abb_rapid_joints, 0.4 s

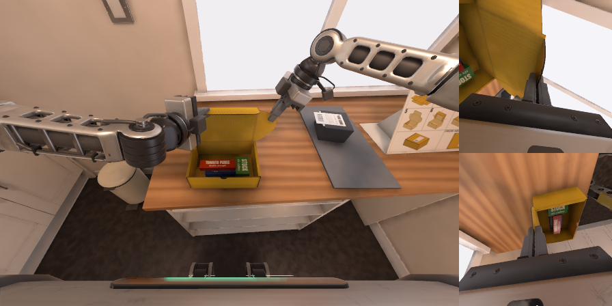R joints 88 41 -89 84 107 -74 -51, 509 -137 995, -1 41 -91, -100 -2 0, 2. L joints 85 46 -104 136 4 -69 11, 461 67 1048, 87 -34 -36, 38 1 93, 2. Torso joints 444. Base. Head 0 52. Camera 115 0 1310, 62 0 -79, 0 -100 0
T_ROB_R: MoveAbsJ [88.0,41.2,-89.2,84.3,107.1,-73.6,-51.0], vmax, fine, tool0;
T_ROB_R: g_MoveTo 1.7;
T_ROB_L: MoveAbsJ [85.5,45.5,-103.9,136.2,4.2,-69.1,10.6], vmax, fine, tool0;
T_ROB_L: g_MoveTo 2.0;
Set_torso [443.7];
Set_base [0.0,0.0,0.0];
Set_head [0.0,52.0];

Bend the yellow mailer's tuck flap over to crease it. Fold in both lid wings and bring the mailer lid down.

T_ROB_R: MoveAbsJ [88.0,41.0,-89.2,83.8,107.4,-74.0,-51.2], vmax, fine, tool0;
T_ROB_R: g_MoveTo 0.0;
T_ROB_L: MoveAbsJ [91.8,45.7,-100.5,133.7,24.5,-65.3,6.5], vmax, fine, tool0;
T_ROB_L: g_MoveTo 0.3;
